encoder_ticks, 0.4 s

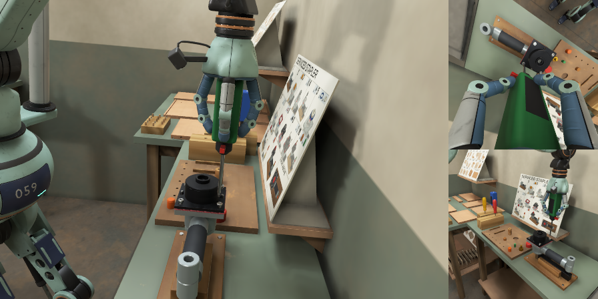R joints 5 32 65 0 76 -110, 583 -50 287, -1 0 -100, -26 96 0, 37, tips 0 -23 145, 24 14 145, -27 12 146. Torso joints 278. Base. Camera 747 -571 466, -28 89 -37, 94 33 8
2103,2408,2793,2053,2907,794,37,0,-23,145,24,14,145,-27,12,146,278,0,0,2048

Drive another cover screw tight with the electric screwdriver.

2103,2408,2803,2052,2894,795,23,1,0,133,-9,-5,124,12,-3,122,279,0,0,2048
